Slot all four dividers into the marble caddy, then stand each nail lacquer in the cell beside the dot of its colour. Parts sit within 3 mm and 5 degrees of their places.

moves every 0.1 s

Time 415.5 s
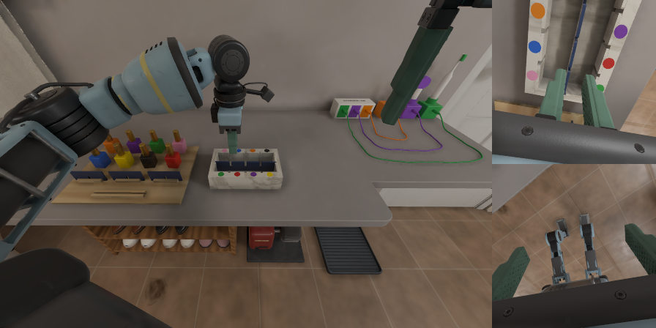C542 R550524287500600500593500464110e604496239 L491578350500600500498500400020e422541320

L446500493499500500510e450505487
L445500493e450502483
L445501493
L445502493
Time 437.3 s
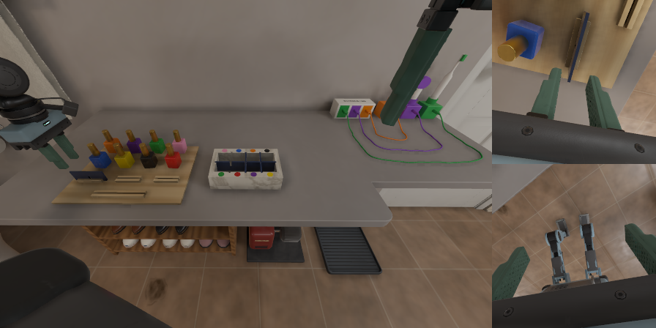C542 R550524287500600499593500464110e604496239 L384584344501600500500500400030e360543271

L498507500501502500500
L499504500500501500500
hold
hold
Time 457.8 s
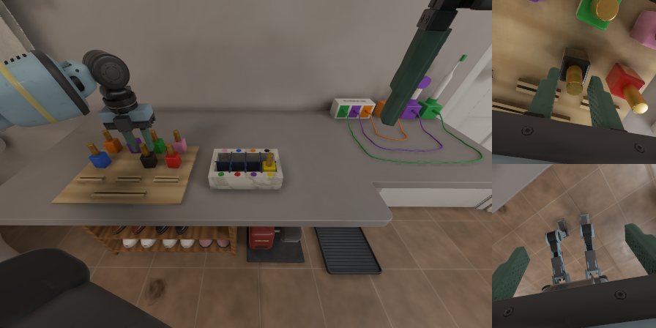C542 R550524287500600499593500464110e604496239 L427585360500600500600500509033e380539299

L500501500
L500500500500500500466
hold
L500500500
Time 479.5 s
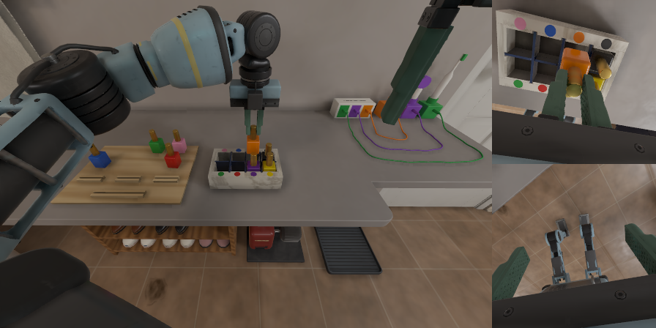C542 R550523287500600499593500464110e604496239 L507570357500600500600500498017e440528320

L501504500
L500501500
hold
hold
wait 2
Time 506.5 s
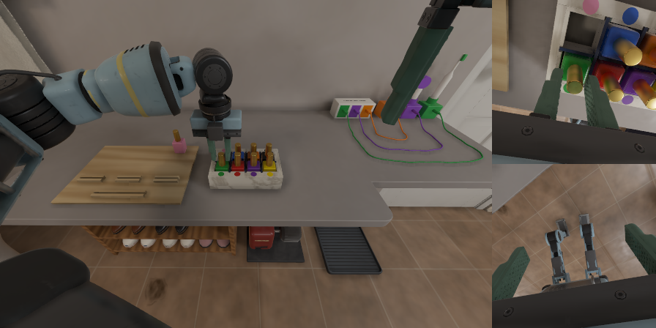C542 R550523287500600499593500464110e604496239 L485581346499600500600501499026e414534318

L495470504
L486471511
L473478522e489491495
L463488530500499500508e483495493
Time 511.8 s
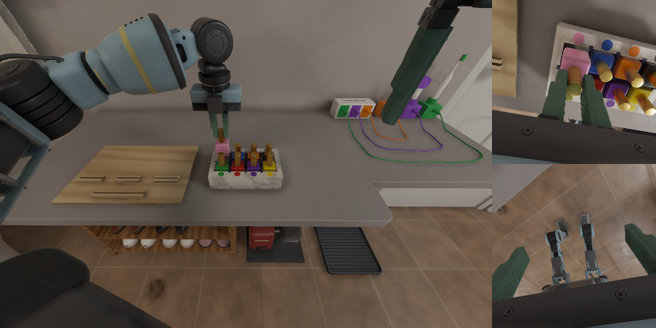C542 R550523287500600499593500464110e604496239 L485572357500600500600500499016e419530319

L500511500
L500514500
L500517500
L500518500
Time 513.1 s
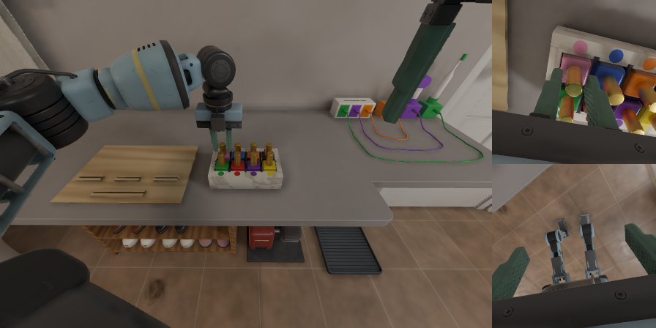C542 R550523286500600499593500464110e604495239 L485583357498600500600502499026e419535319

hold
L500499500
L500492500
L500482500
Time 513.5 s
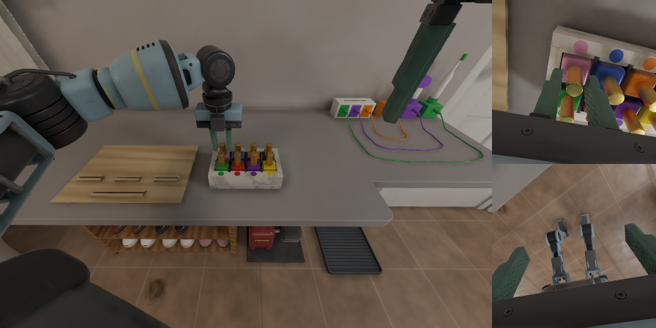C542 R550523286500600499593500464110e604495239 L485582357499600500600501499026e419535319

L500469500
L500458498
L500452491e502476496
L500455481e499476495
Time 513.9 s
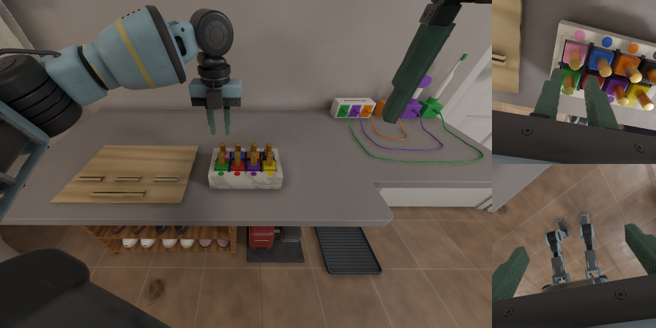C542 R550523286500600499593500464110e604495239 L485566355499600500600501499026e420528318

L500467470e492483494
L500481463e487487493
L500491468e487488493
L500497478e491492495
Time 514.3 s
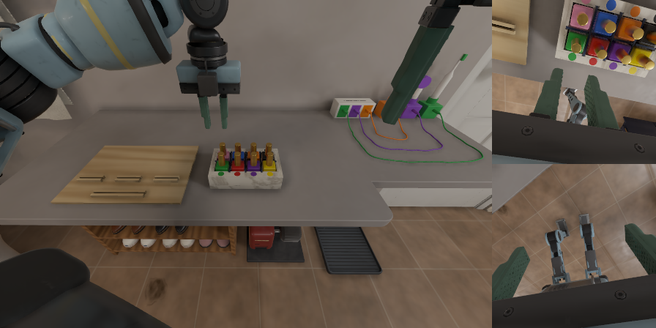C542 R550523287500600499593500464110e604496239 L485556342499600501600501499026e416521316

L500501489e496497498
Le498499499
hold
hold
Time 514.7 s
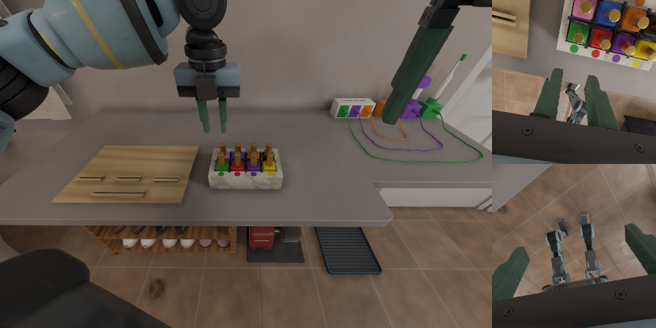C542 R550523287500600499593500464110e604496239 L485556339499600500600501499026e415520315

hold
hold
hold
hold
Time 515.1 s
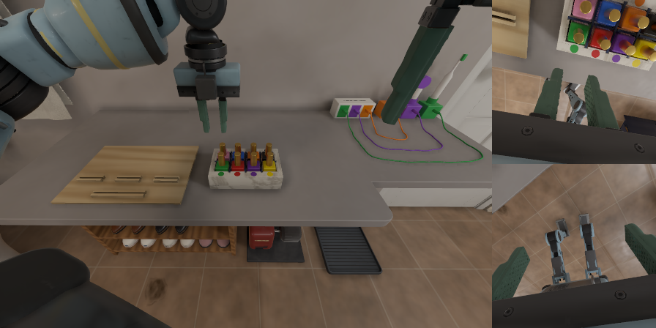C542 R550523287500600499593500464110e604496239 L485556339499600500600501499026e415520315

hold
hold
hold
hold
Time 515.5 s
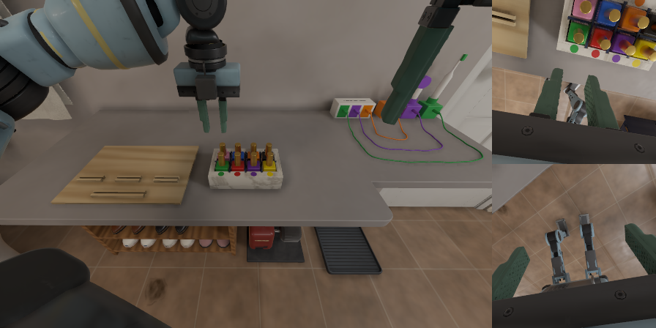C542 R550523287500600499593500464110e604496239 L485556339499600500600501499026e415520315

done
